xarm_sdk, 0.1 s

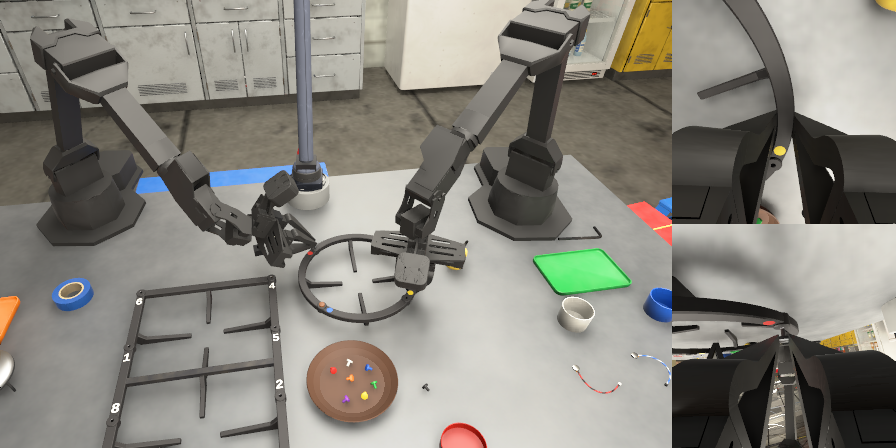R 213 15 52, -32 77 -55, -94 -33 8, 8. L 308 196 22, 3 1 -100, 28 96 2, 11. Camera 862 51 620, -78 1 -63, 2 100 0
right.set_servo_cartesian([212.8, 14.6, 52.4, 171.3, 56.0, -78.0])
right.set_gripper_position(109)
left.set_servo_cartesian([307.9, 196.0, 22.4, 178.8, 1.3, 163.7])
left.set_gripper_position(140)

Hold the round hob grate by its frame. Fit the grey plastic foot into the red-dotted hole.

right.set_servo_cartesian([213.3, 15.1, 50.2, 170.3, 56.0, -79.3])
right.set_gripper_position(55)
left.set_servo_cartesian([307.9, 196.0, 22.4, 178.8, 1.3, 163.6])
left.set_gripper_position(88)
